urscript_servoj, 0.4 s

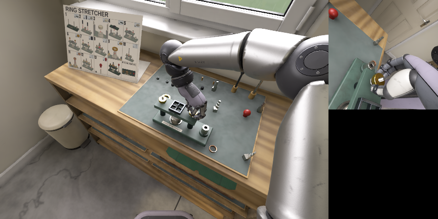R joints 130 14 44 87 137 103 3, 438 -99 926, 0 0 -100, -73 -68 0, 21, tips 12 22 105, 20 56 105, 5 56 105, -9 36 47. Torso joints 667. Base. Head 0 52. Camera 127 -1 1333, 62 0 -79, 0 -100 0
servoj([2.2734, 0.2462, 0.7675, 1.5167, 2.3972, 1.7993, 0.0542])
rq_move(188)
set_thumb([0.012, 0.022, 0.105])
set_index([0.020, 0.056, 0.105])
set_middle([0.005, 0.056, 0.105])
set_ring([-0.009, 0.036, 0.047])
set_torso([0.667])
set_base([0.000, 0.000, 0.0000])
set_head([-0.0012, 0.9021])

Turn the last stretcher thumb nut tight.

servoj([2.2443, 0.4263, 0.7100, 1.4365, 2.7892, 1.6368, 0.8395])
rq_move(235)
set_thumb([0.014, 0.034, 0.101])
set_index([0.019, 0.051, 0.104])
set_middle([0.005, 0.052, 0.104])
set_ring([-0.009, 0.036, 0.048])
set_torso([0.666])
set_base([0.000, 0.000, 0.0001])
